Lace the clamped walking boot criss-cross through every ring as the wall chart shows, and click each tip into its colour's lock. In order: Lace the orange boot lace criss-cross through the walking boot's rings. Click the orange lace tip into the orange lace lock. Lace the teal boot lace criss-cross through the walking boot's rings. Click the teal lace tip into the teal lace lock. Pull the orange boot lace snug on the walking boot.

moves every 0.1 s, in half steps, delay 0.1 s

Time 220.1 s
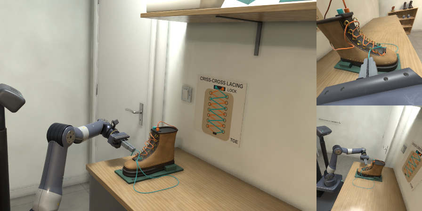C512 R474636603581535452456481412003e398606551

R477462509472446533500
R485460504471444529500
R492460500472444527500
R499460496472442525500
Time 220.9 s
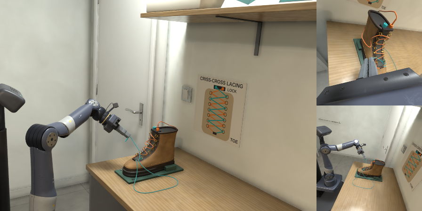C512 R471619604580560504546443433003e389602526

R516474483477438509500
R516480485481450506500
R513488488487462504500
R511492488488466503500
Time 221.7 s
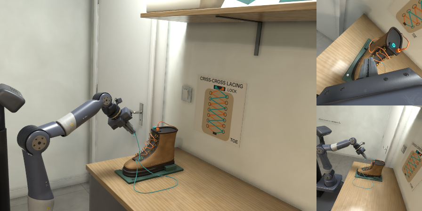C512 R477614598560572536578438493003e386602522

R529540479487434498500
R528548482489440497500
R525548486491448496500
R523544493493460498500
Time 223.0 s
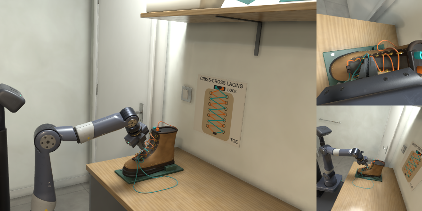C512 R487631593527578556561441553003e396602529

R511508495500504500500
R510508493
R510502491502500501500
R508500491503498503500
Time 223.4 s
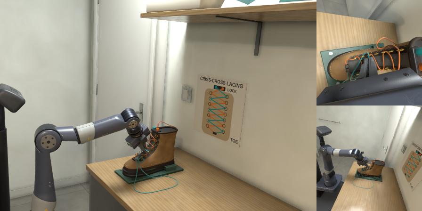C512 R490632592527578556562441552003e397602529

R507502494503498503500
R505502496502498501500
R501500498
R499498498
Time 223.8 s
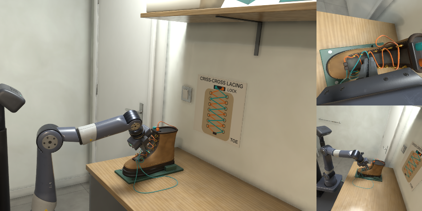C512 R491633591525578558562441552003e398603529

hold
hold
R506504498491512492500
R512506497483524486500
R511506495486526487500
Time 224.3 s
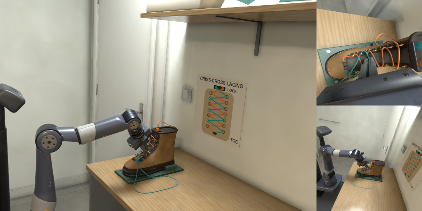C512 R492633591534579550564441550003e396602529

R512504492490522493500
R510502491494514495500
R507502494500506500510
hold
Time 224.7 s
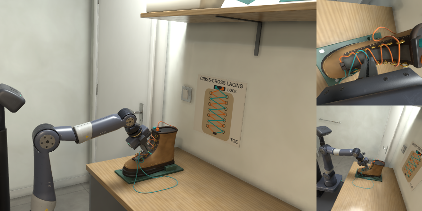C512 R494634590542580543567441545003e395602529

hold
hold
hold
hold
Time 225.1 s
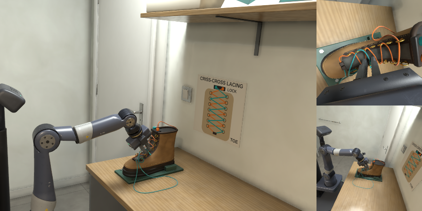C512 R494634589542580543567441545013e395602529

hold
hold
hold
hold
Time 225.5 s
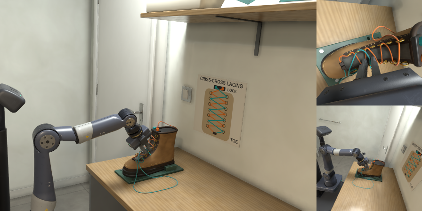C512 R494634589542580543567441545013e395602529

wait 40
R498498499
R494490495
R492482488
R494480479
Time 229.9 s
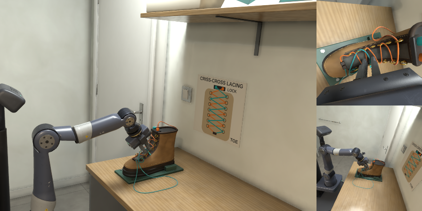C512 R493632588542580543567441545013e394602528

R499482473502498501507
R508490471505496503500
R515500473505496503500
R512504482505496503500
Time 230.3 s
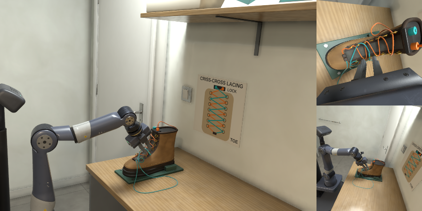C512 R494630583540580545567441545020e394602528

R502502493502498501500
R500500500
hold
hold
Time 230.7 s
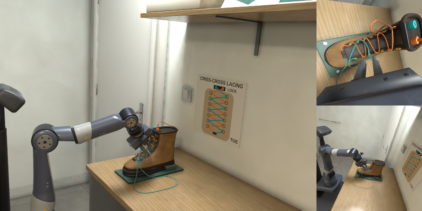C512 R495630582539579547567441544020e394602528

hold
R506510500507492509495
R513518502515484515500
R519522507519480515500
R515522510518482513500
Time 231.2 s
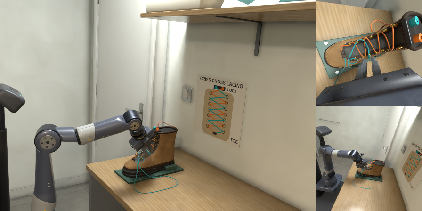C512 R496633582532579553568442545015e398603529

R510518512512488511500
R503512510506494507500
R500506506
hold
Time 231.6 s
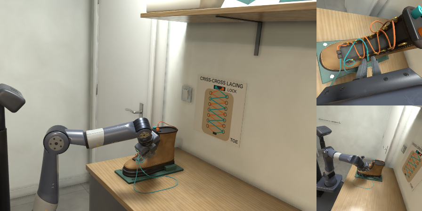C512 R499637585519575563568443546015e406604530

hold
R498500499500500500485
hold
hold
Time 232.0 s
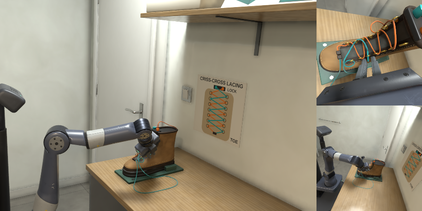C512 R498637585519575563568443546008e406604530

hold
R500500500
hold
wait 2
R506500492506500505500
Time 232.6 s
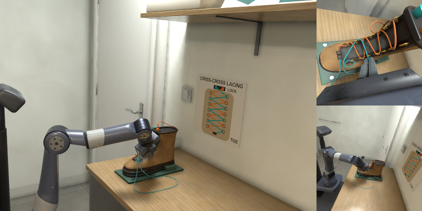C512 R499637585519575563568443546003e406604530

R510502485512502511500
R510508478519506524500
R508512477526508532500
R506516477531508537500
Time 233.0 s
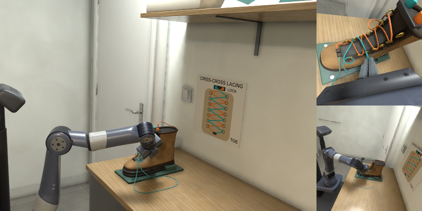C512 R500638582514571569574446540003e409604529

R500516479534508538500
R497518482534508538500
R496520487531508537500
R496520493529508535500
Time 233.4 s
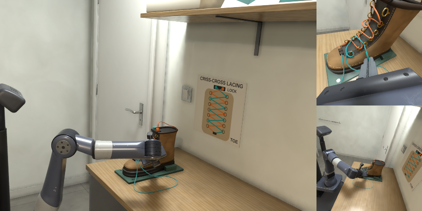C512 R500642578501553585590462523003e416606527

R498520499528506532500
R501518502519504522500
R501514504510504514525
R499506502506502507500
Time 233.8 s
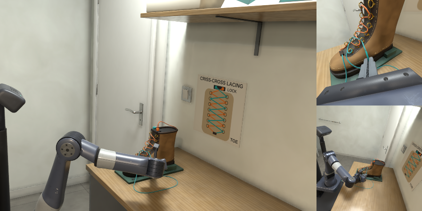C512 R500647578495534594597481512005e421608525

hold
hold
hold
hold
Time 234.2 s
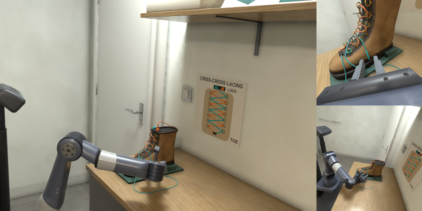C512 R500647578495532594598482511028e422608525

hold
hold
hold
hold
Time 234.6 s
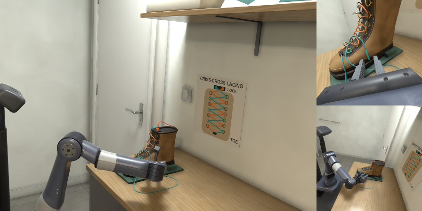C512 R500647578495532594598482511028e422608525

R498498501
hold
hold
R498500501
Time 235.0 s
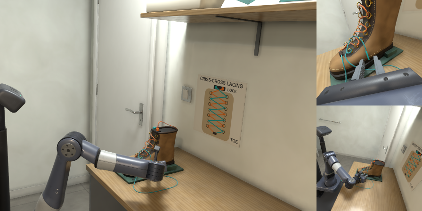C512 R500647578495533594598482511028e421608525

hold
hold
hold
hold
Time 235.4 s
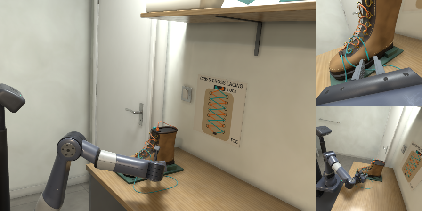C512 R500647578495533594598482511028e421608525

hold
R497490503503490503494
R493482506506478505500
R493478510508470506500
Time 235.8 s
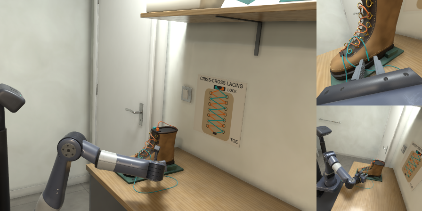C512 R499646579490531594597483516022e425609525

R491474513511466509500
R491476513510472507500
R493484510507480504500
R495490506505490503500
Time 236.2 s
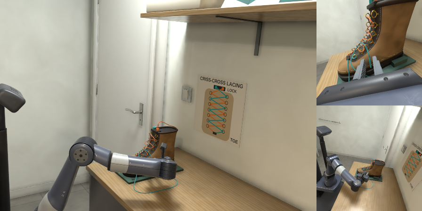C512 R498641581468524592592486536022e434614527

hold
R498498499
hold
hold
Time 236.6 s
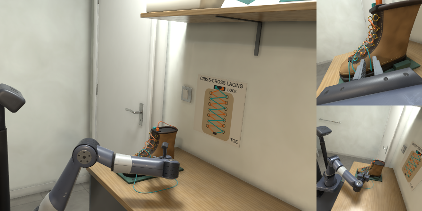C512 R498640582465522591591487538022e435614527

hold
hold
hold
hold
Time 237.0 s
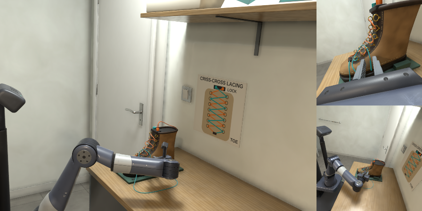C512 R498640582465522591592487538022e435614527

hold
hold
R500502506500500500492
R499504511500500500478
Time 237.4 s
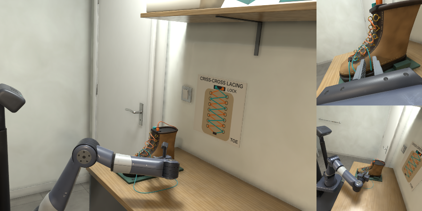C512 R498640582465522591592487538022e435614527

R498502509
hold
hold
hold
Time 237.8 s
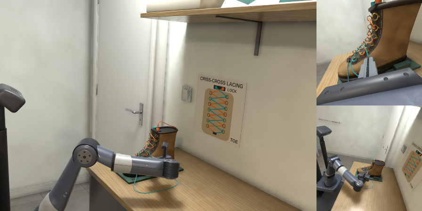C512 R498641583465522591592487538004e435614528

hold
R500496492498502501500
R503492482495506504500
R505484474484516515500
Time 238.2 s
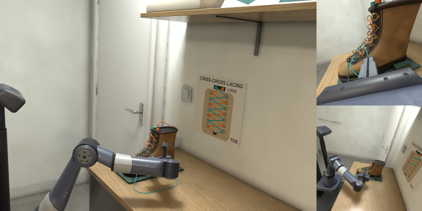C512 R498640582466523591592488537003e435614527

R503478468472528525500
R502474464467538528500
R500472465463540531500
R501472466462540534500
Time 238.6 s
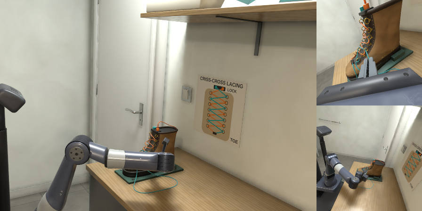C512 R499636576479535592598508519003e427610525

R499472469462544534500
R499470473464546533500
R496470480468546534500
R495468489473548535500
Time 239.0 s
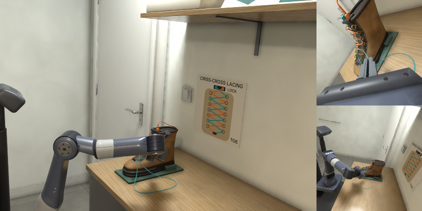C512 R499630569497556583592533481003e417606525

R494468493476552534500
R493468498478554531500
R491466498478554531500
R492468502484554530500
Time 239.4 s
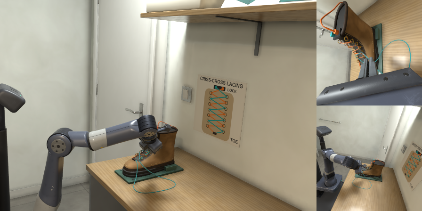C512 R497622567512574567562547437003e410604527

R491470507487558529500
R489472512494560523500
R488474516499562519500
R487476518502562514500
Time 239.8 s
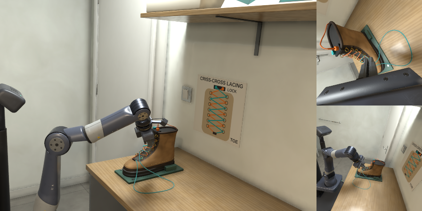C512 R496616569524581553518550415003e405603528

R486478523505564509500
R487484527510566505500
R489494528513566501500
R491510527513564496500
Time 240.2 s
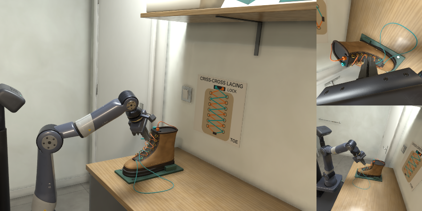C512 R493612575542581541473554420003e395602528

R492522529514564492500
R496534530517564487500
R499542532518560484500
R502544529516552485500
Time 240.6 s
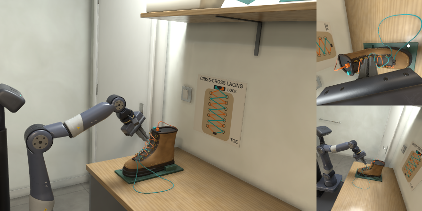C512 R492618581565572524446566447003e387602524

R505542526513544486500
R509536523511534488500
R512530519508522491500
R512520511503512497500
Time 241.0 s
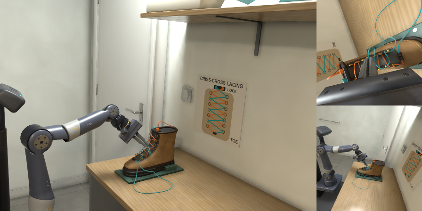C512 R493626587577563509441575471003e389602525

R510512505
hold
hold
hold
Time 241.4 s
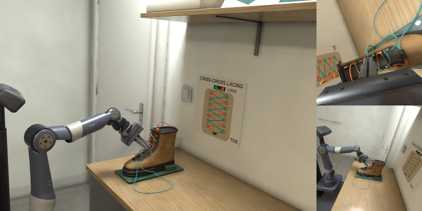C512 R495629589577563507441576473003e390602526

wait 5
R501500498
hold
hold
hold
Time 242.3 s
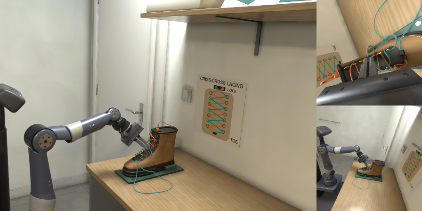C512 R495629589577563507441576473003e390602526

R501502504499498498500
R503502510499496498500
R501502512
R497500511499500498500
R496500509498502499500
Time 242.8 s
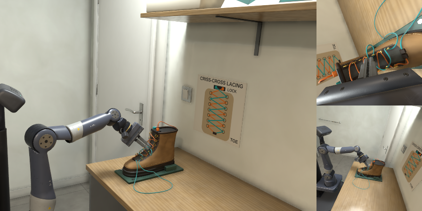C512 R495629591578562508442576472003e391602527

R496500507498504499500
hold
hold
R500500500
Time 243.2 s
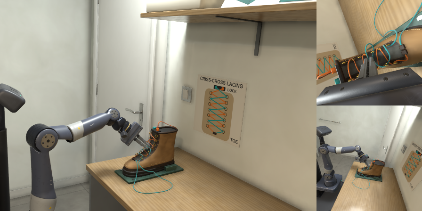C512 R495629592579561506442577472003e391602528

hold
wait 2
R502502506506486505500
R503504512512472507500
R501502512514468506500
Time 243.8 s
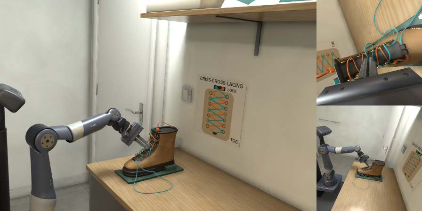C512 R495630593577563513442576470003e391602528

R498500513512472505500
R497500511507480502500
R498500507502488501510
hold
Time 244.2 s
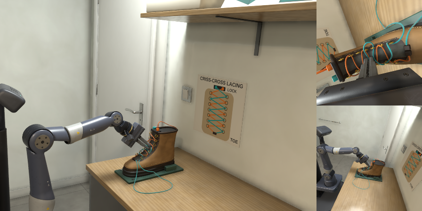C512 R494630596570564531446577465006e388602525

hold
hold
R501498498
R494492495
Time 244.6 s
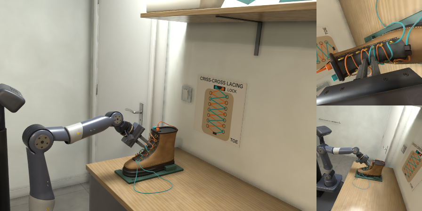C512 R494630596570564532446577464013e388602525

R484486494
R475484499
R471486506498502499507
R475494515497504497500
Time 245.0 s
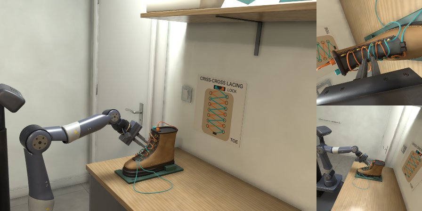C512 R490627596570564531446577464013e387602524

R479502523497506497500
R490504515498504499500
hold
hold
